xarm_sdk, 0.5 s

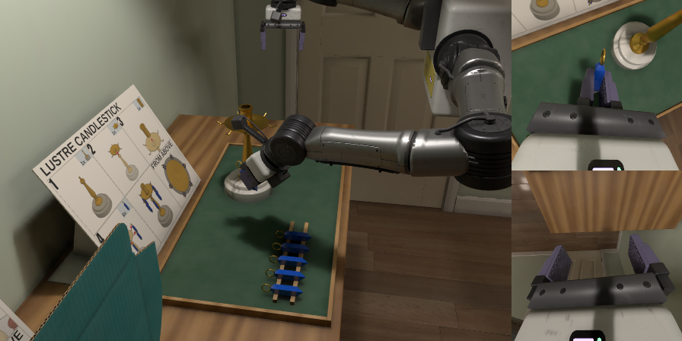R 494 -3 287, 2 3 -100, 99 15 3, 94. L 487 478 136, 57 -35 -74, -52 -85 0, 12. Base. Camera 286 1350 676, 18 -84 -50, -98 -20 -3
right.set_servo_cartesian([493.8, -3.0, 287.1, 178.3, -1.7, 98.8])
right.set_gripper_position(850)
left.set_servo_cartesian([487.0, 477.6, 135.5, 180.0, -41.9, -31.6])
left.set_gripper_position(108)
base.move(0.0, 0.0, 0.0)

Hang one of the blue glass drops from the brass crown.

left.set_servo_cartesian([540.6, 466.7, 147.8, 180.1, -59.6, -45.9])
left.set_gripper_position(3)
base.move(-0.2, 0.0, 0.0)
